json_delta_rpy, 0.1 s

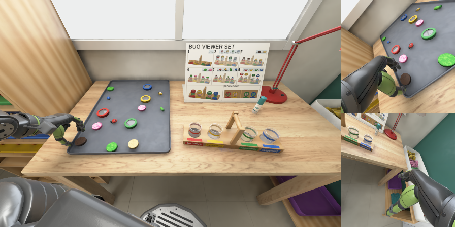R 194 -466 919, 0 0 -100, 99 -14 0, 96, tips 15 -12 123, 21 106 124, 4 106 125, -13 107 122, -28 104 102. L 232 474 789, 1 0 -100, -97 -25 -1, 52, tips 15 -13 124, 24 -81 125, 6 -80 125, -10 -40 66, -21 -39 59. Base. Head 20 45. Camera 94 28 1192, 67 24 -70, 34 -94 0

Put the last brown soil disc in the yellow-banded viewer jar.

{"left": {"position": {"x": -0.5, "y": -1.5, "z": -7.7}, "grip": 0.54}}
